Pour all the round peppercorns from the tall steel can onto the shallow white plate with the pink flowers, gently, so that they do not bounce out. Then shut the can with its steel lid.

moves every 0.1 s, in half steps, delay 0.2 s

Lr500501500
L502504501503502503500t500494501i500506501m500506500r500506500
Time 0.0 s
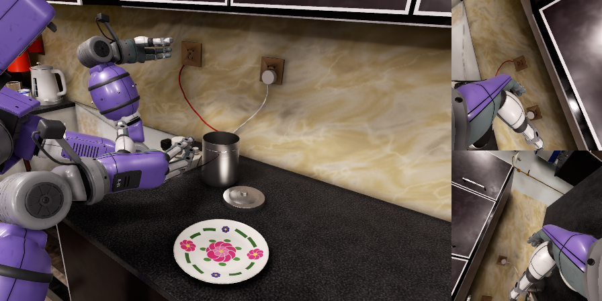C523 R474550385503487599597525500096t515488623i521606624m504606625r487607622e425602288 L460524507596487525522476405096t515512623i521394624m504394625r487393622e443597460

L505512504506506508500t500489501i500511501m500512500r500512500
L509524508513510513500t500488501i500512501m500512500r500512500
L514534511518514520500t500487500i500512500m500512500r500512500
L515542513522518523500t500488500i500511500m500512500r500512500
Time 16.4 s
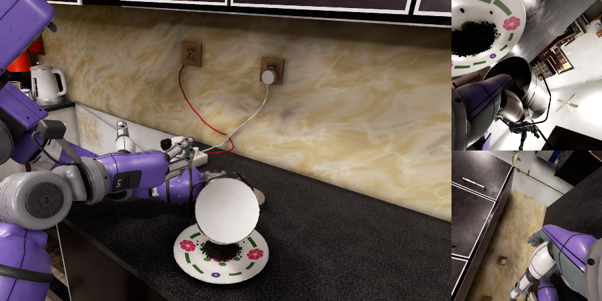C523 R474550385503487599597525500096t515488623i521606624m504606625r487607622e425602288 L508599426506420440495440580000t516460624i521448625m504447625r488447620e429618464

hold
hold
hold
L499492492506502499500
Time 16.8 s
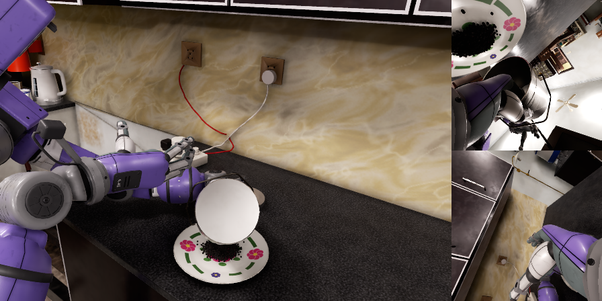C523 R474550385503487599597525500096t515488623i521606624m504606625r487607622e425602288 L508599426506420440495440580000t516460624i521448625m504447625r488447620e429618464

L501486483514502501500
L501478470524500502500
L500472462533500501500
L500470453538502500500
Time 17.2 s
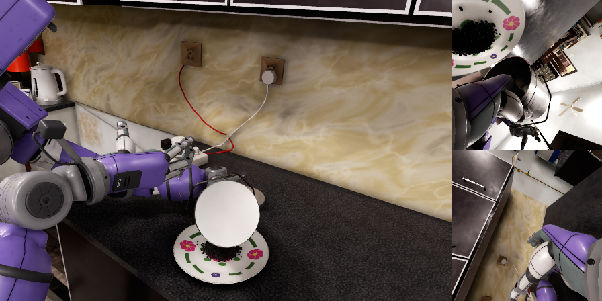C523 R474550385503487599597525500096t515488623i521606624m504606625r487607622e425602288 L508598424506424435496435575000t516460624i521448625m504447625r488447620e429617465

L501474452538502500500
L501480452538502500500
L502482460537504499500
L500478484536508494500
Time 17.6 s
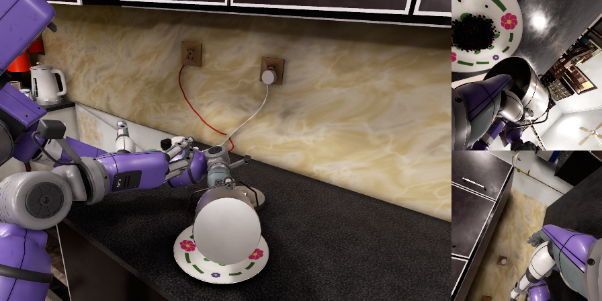C523 R474550385503487599597525500096t515488623i521606624m504606625r487607622e425602288 L508593413505445417497416555000t516460624i521448625m504447625r488447620e430614469

L500476513534512489500
L499474536531514487500
L496474546531514484500
L494474552532516483500
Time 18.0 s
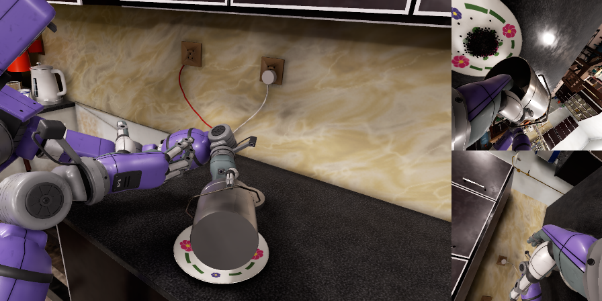C523 R474550385503487599597525500096t515488623i521606624m504606625r487607622e425602288 L508590411497469405495405531000t516460624i521448625m504447625r488447620e435604471

L494476552532516483500
L493480553531514481500i498521489m500504498
L490482554529514480500
L488484555529514480500
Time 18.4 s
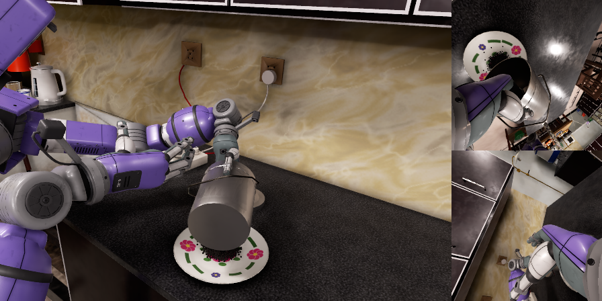C523 R474550385503487599597525500096t515488623i521606624m504606625r487607622e425602288 L506586422484493401486401509000t516460624i521448625m504447625r488447620e439591474

L489486558531514478500
L488490560531512478500e488456534
L488490562531512478500e482456537
L489492571531512478500e482458534
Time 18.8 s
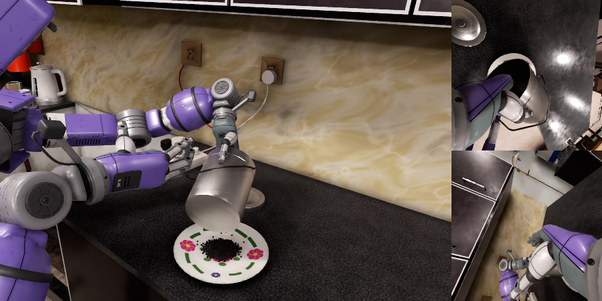C523 R474550385503487599597525500096t515488623i521606624m504606625r487607622e425602288 L504584434476518405471405489000t516460624i520448625m504447625r488448620e439582478

L490492575531512478500e478460534
L493492582532510477500
L493494582532510477500
L493496582531510478500
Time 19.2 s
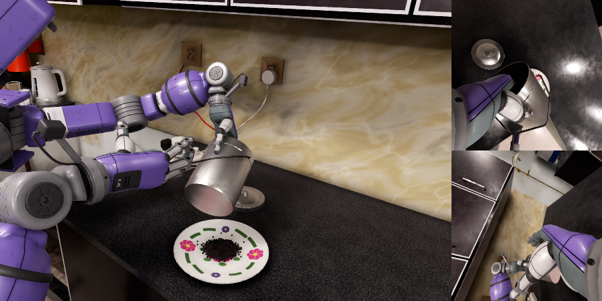C523 R474550384503487599597525501096t515488623i521606624m504606625r487607622e424602288 L501584449473543414455415472000t516459624i520447626m504447625r488448620e435574485

L494496580531510478500
L492500576532510477500t504472486i499523489m500504499r500502499
L489504571532510477500
L487506567531510478500
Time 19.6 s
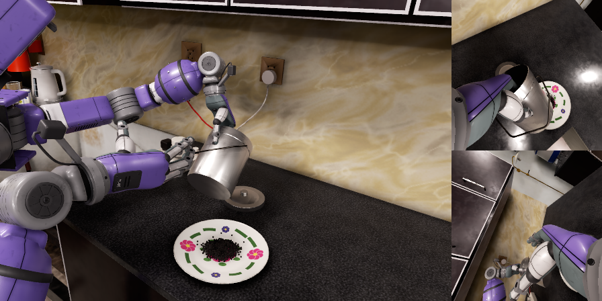C523 R474550385503487599597525500096t515488623i521606624m504606625r487607622e424602288 L500584467476565428440432458000t516458623i520446626m504447625r488448620e430569491

L487508564531512478500t503474487i498525488
L486512561532512480500
L483516561532512480500
L482518560532512477500e440508542
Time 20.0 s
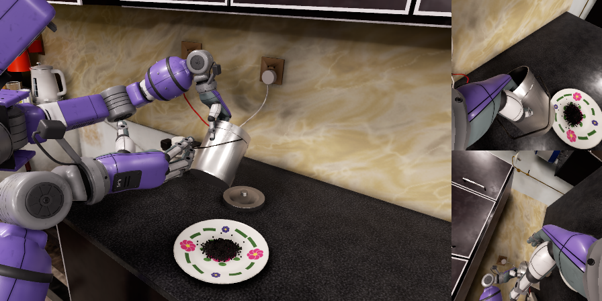C523 R474550385503487599597525501096t515488623i521606624m504606625r487607622e424602288 L497587482482583447427453450000t516458623i521446626m504447626r488447620e422570498

L482522560530512476500
L485524560529512477500
L486526558529512477500
L485530560530514476500
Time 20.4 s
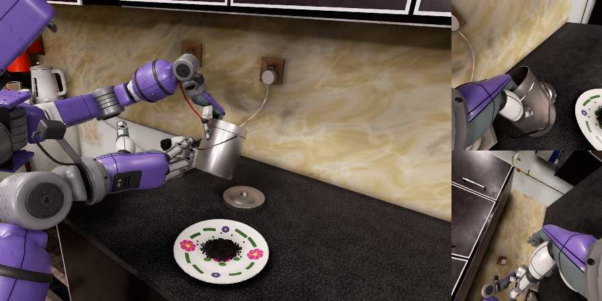C523 R474550385503487599597525500096t515488623i521606624m504606625r487607622e425602288 L494592495493595469417477448000t516458624i521446626m504447626r488447620e410572506

L483534559530514476500
L483540556527516476500
L484544554527516476500
L487548551525514476500
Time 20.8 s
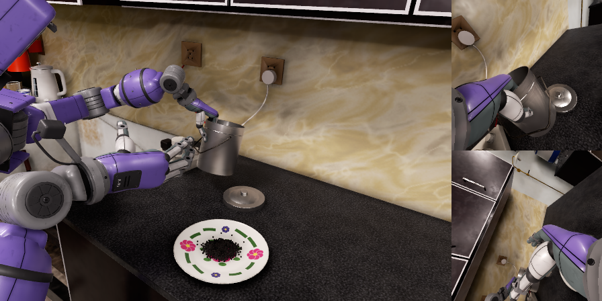C523 R474550385503487599597525501096t515488623i521606624m504606625r487607622e425602288 L491599508507599490411502455000t516458624i521447626m504447626r488447620e397575512

L487548544521514478500
L491548534517512483500
L494542523510508488500
L496538515505504494500
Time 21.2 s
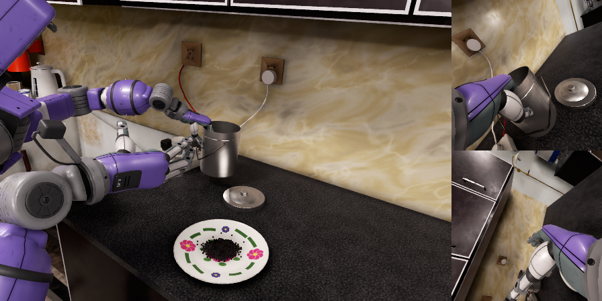C523 R474550385503487599597525501096t515488623i521606624m504606625r487607622e425602288 L489610519522597505408522467000t516459624i521447626m504447626r488447620e382574516

L498532509
L499526504501500498500
L502518501
L500508500
